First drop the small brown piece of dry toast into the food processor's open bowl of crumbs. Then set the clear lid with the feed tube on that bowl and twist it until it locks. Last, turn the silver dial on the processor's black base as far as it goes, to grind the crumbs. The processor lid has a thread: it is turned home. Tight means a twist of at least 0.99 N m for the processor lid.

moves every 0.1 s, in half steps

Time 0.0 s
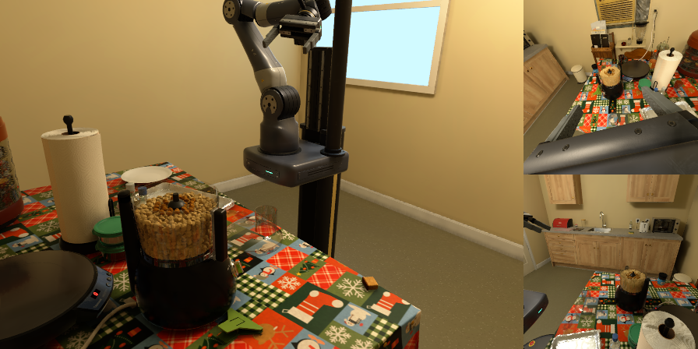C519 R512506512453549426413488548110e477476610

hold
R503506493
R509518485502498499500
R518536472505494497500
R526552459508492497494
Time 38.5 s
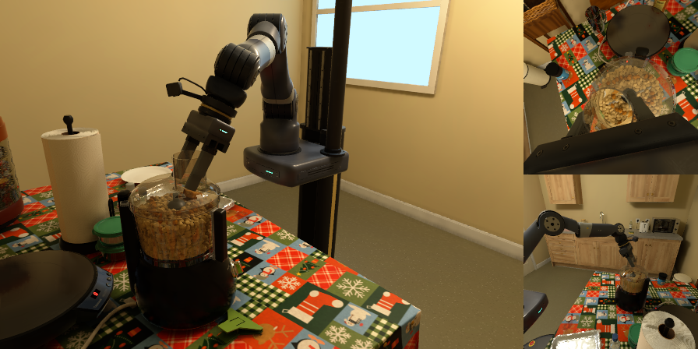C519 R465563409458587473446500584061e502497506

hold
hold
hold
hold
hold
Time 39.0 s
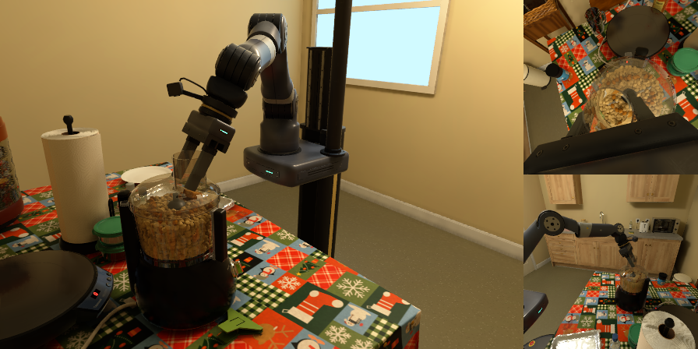C519 R465563409457586473447500585061e502497506

hold
hold
hold
hold
hold
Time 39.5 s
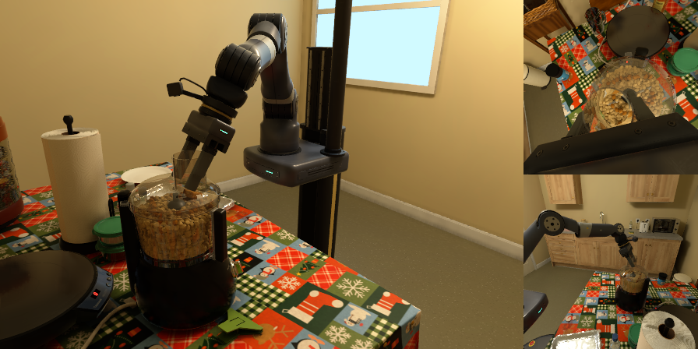C519 R465563409457586473447500585061e502497506

R499526503502504496500
R499516503502500499500
R499508503
R499500503502498499523
R500498504
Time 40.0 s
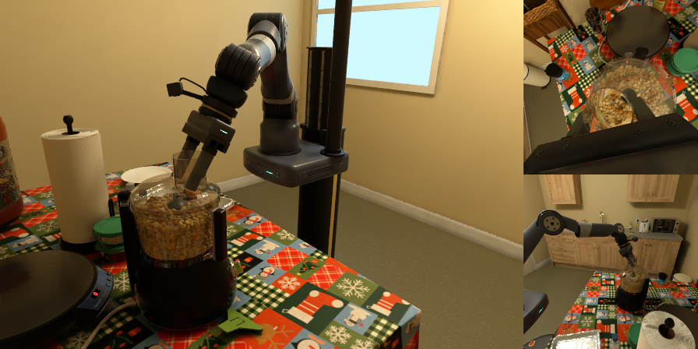C519 R465563409457586473446500584066e502496507

hold
hold
R499498503
hold
hold
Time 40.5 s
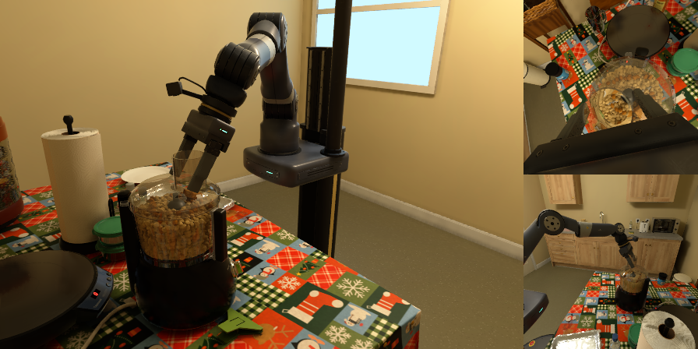C519 R465562409458587473446500584084e502496507

hold
hold
hold
hold
hold
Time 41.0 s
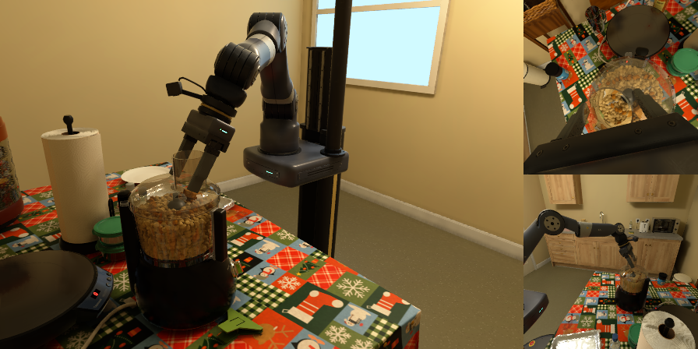C519 R465562409458587473446500584084e502496507

hold
hold
hold
R506484506
R513468508
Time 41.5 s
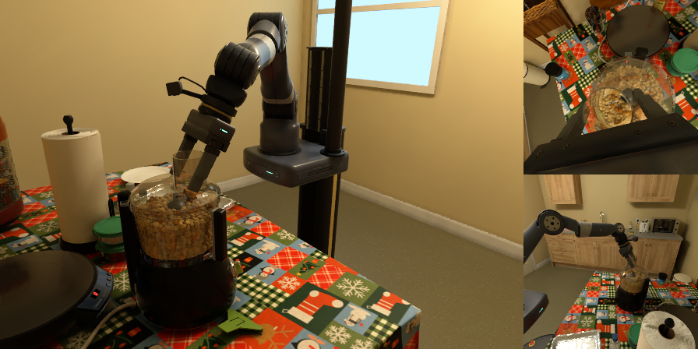C519 R465561409458587474446499584084e502496507

R527450516498502501500
R542442521498504504500
R567460526497510507500
R584492527497516509496
R587520525496516512500
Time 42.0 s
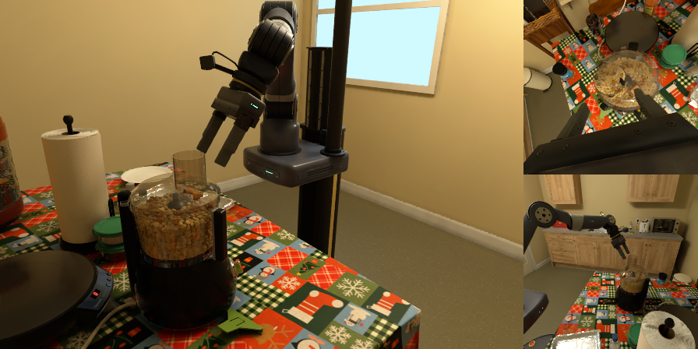C519 R479552415452584475452499588082e510489512

R585540521496516512488
R579556518496518512500
R569566518496518512487
R556578516496518512500
R542586513496518512486
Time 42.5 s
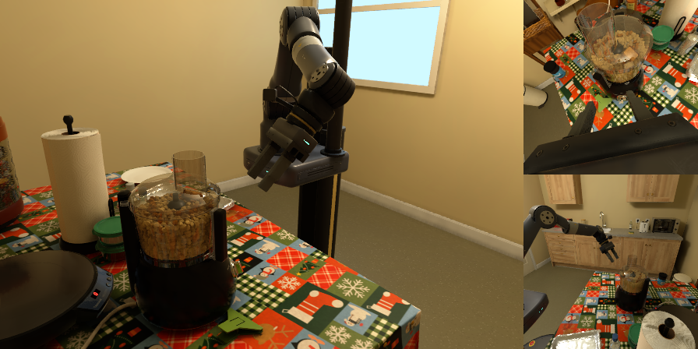C519 R499568419438576481468498595058e523494508

R523592509496516512500
R507596507495516510487
R492596505495516510500
R480594506496516512495
R476588504495514510500
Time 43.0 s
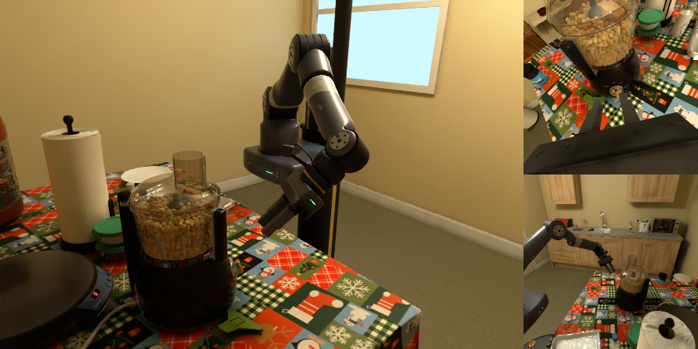C519 R500594421427567489484499599033e529511498

R478578502495512508500
R485554503499508506500
R489534502
R494514502
hold
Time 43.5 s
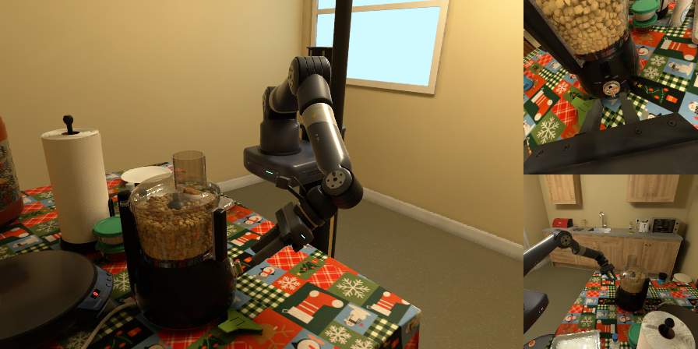C519 R496608421423564493490500599033e528522493

R501498502
R501498502
hold
hold
hold
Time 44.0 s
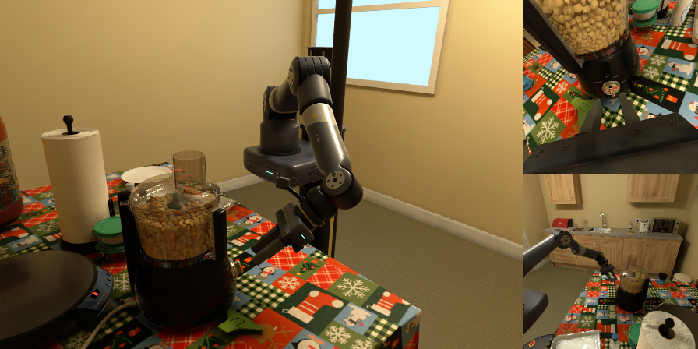C519 R497608421423564492490500599033e528522493

hold
hold
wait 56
R491504501500500500496
R482510502500500500492
R476514504
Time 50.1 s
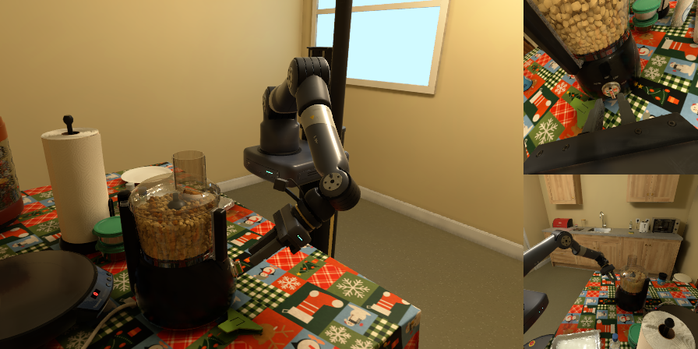C519 R495609421423564493490499599025e527523492

R478514502499500498497
R479514501
R481512500
R486512500
R488510500
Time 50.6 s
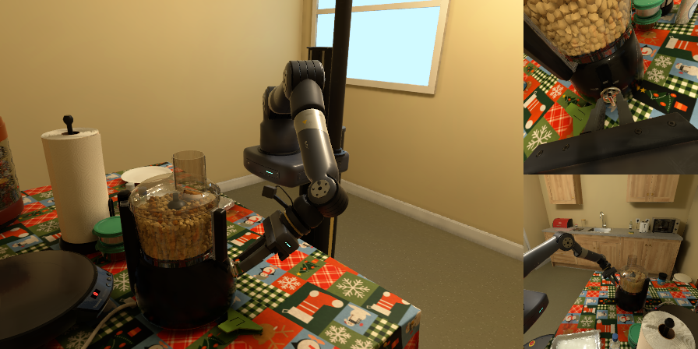C519 R489613420424564492490500599022e524525491

R492504503
hold
hold
hold
hold
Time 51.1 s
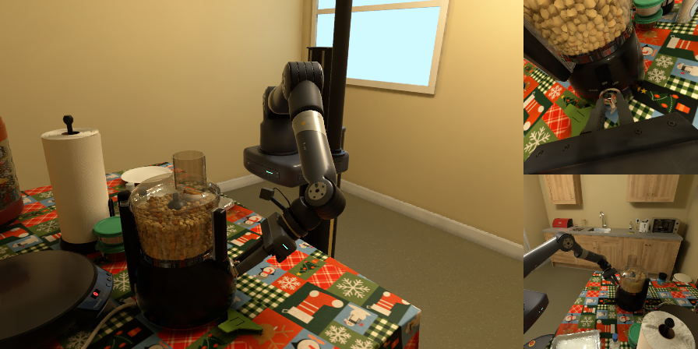C519 R488614420424564492490500599022e524525491

hold
hold
hold
hold
hold
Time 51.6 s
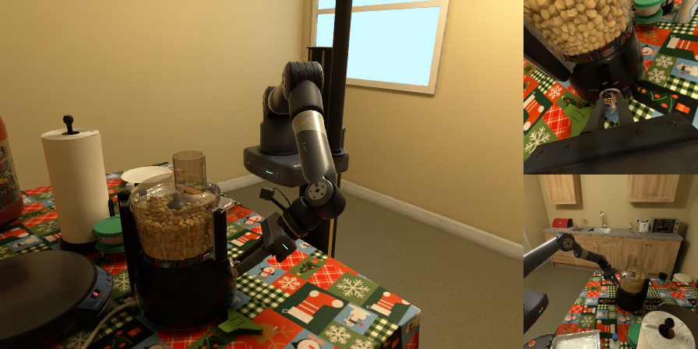C519 R488614420424564492490500599022e524525491

hold
hold
hold
hold
hold
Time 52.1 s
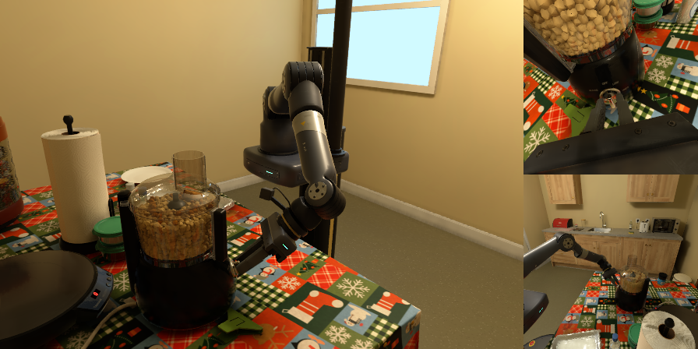C519 R488614420424564492490500599022e524525491

hold
hold
hold
R498498501500500500478
hold
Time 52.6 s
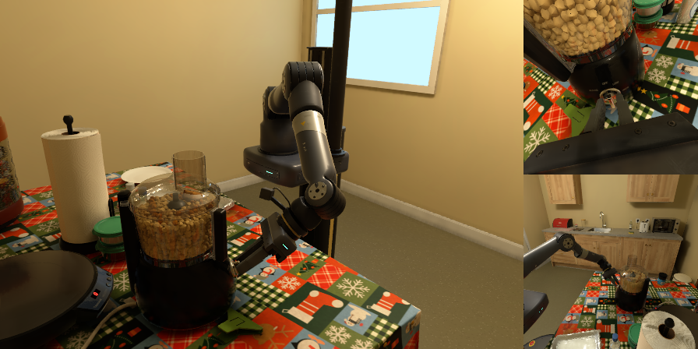C519 R488614420424564492490500599018e524525491

hold
hold
R500498500498500501500
hold
hold
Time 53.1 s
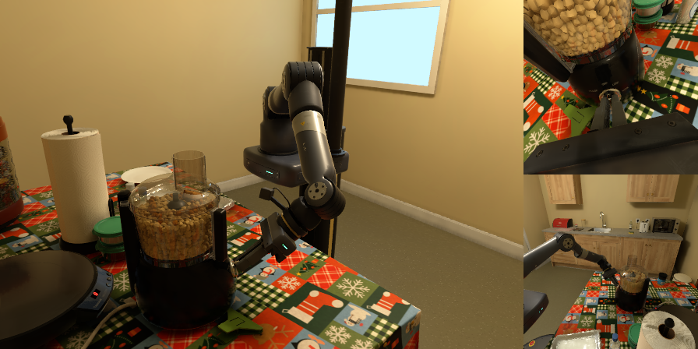C519 R488614420424564492490500599008e524525491

R500498500490504499500
R500498500480506499500
R503498501472510497500
R502498499467512497500
R502498499465512497500
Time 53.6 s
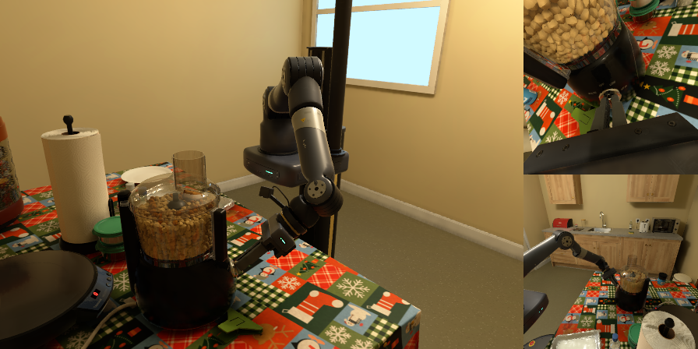C519 R488614421424563485497519598008e524522492

R502498499465512497500
R502498499465512497500
R503498498462512496500
R503498498462512496500
R503498498462512496500
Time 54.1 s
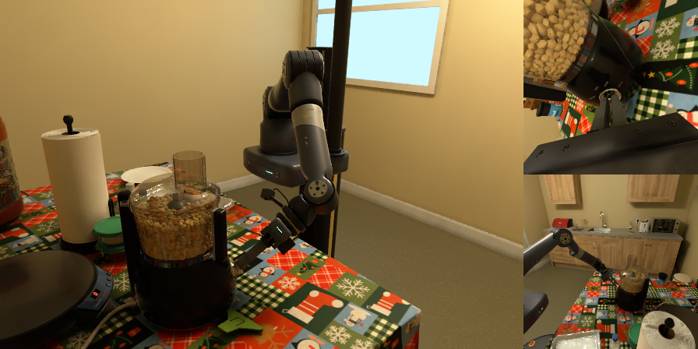C519 R488614421424558473508550586008e524519494

R503498498465512497500
R503498498465512497500
R503498498465512497500
R503498498463512495500
R502498499462512496500
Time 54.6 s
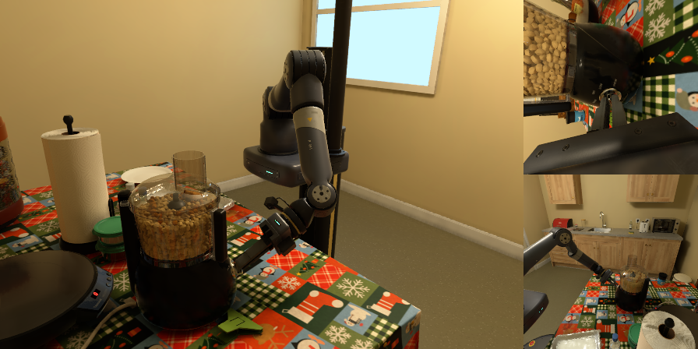C519 R488614421422550463518575563008e525519494

R502498499462512496500
R502496499465512497500
R502496499465512497500
R502496499463512495500
R502496499465512497500
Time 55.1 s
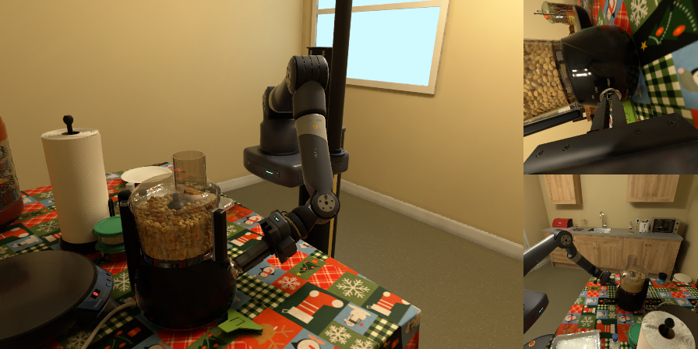C519 R488614421419538456526591532008e527522493

R502496499470510498500
R502496499477508498500
R502494499487504499500
hold
hold
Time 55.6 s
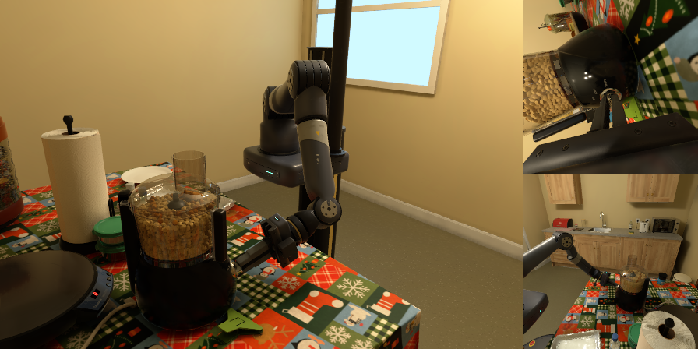C519 R488614420417533454528594518008e528525492

hold
hold
hold
hold
hold
